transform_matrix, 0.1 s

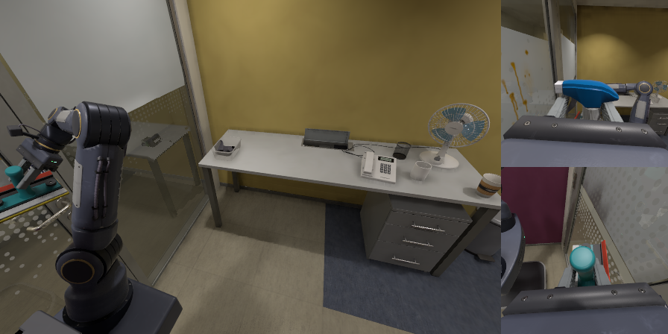R 378 -274 1249, 37 72 -58, 92 -18 35, 30. L 375 48 1567, 4 -100 -1, -100 -4 -6, 56. Base. Camera -454 -57 1607, 30 -76 -58, -94 -33 -6
right matrix: -0.146 0.919 0.366 0.378 0.664 -0.183 0.725 -0.274 0.733 0.349 -0.584 1.249; gripper: 0.030
left matrix: -0.059 -0.997 0.043 0.375 -0.014 -0.042 -0.999 0.048 0.998 -0.060 -0.011 1.567; gripper: 0.056
base: 0.000 0.000 0.000

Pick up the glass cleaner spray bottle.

right matrix: -0.290 0.864 0.411 0.375 0.640 -0.144 0.755 -0.276 0.711 0.482 -0.511 1.261; gripper: 0.000
left matrix: -0.057 -0.997 0.052 0.377 -0.012 -0.051 -0.999 0.036 0.998 -0.058 -0.009 1.572; gripper: 0.054
